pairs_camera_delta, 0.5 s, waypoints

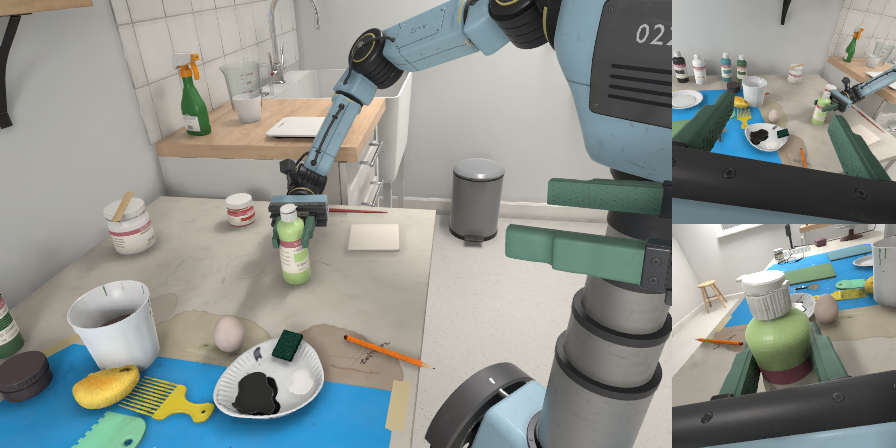R -82 29 812, -9 57 -82, -99 1 12, 42. L 151 -7 318, -79 -13 60, 60 -36 72, 93. Camera 506, -7 -87 -48

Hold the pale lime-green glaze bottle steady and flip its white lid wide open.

R: position x=+15 y=-10 z=-42 rotation rx=-0.2 ry=-1.5 rz=-0.8 grip=-6 | L: position x=-18 y=+4 z=+78 rotation rx=-9.1 ry=+4.8 rz=-15.9 grip=-83
